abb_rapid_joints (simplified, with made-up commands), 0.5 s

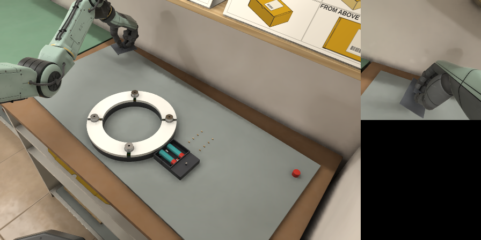R joints -27 50 62 -20 -80 41, 802 321 866, 3 10 -99, 97 -24 0, 8, tips 19 39 148, 31 66 149, 8 66 149, -14 51 68. Torso joints 513. Base. Camera 168 -549 1510, 53 45 -72, 68 -73 5
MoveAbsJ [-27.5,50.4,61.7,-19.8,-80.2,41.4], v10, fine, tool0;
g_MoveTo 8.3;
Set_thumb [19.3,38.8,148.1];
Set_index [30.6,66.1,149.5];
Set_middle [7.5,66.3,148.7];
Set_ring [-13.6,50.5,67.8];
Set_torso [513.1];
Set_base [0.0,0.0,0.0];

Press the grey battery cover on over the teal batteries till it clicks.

MoveAbsJ [-27.1,50.2,62.4,-19.4,-80.9,40.7], v10, fine, tool0;
g_MoveTo 0.0;
Set_thumb [22.2,62.5,139.5];
Set_index [28.5,55.3,145.0];
Set_middle [6.9,55.7,143.6];
Set_ring [-13.5,50.5,67.6];
